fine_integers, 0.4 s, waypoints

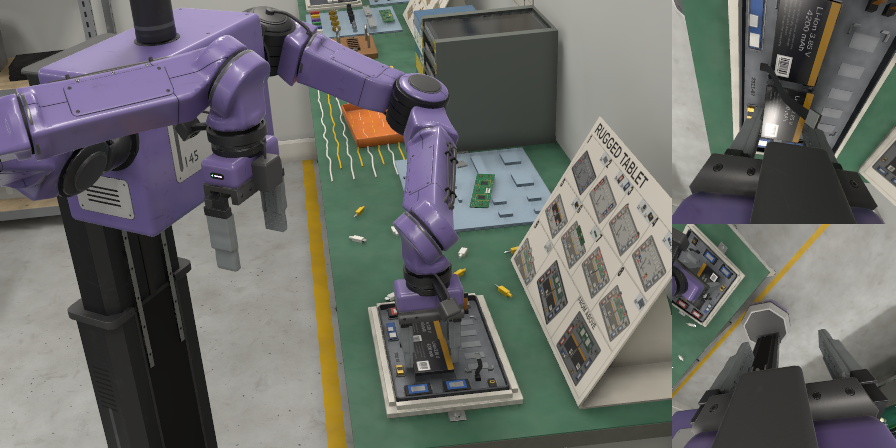R 370 -249 333, 0 0 -100, 0 -100 0, 94. L 490 -12 39, 0 0 -100, 83 55 0, 57. Base. Camera 1003 -1065 882, -47 75 -46, 87 49 -8
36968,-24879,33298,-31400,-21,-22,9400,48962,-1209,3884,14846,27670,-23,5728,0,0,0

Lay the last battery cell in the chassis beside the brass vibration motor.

36963,-24851,33299,-31400,-17,-22,9400,49064,-1075,3491,14846,27657,-20,5237,1,8,2
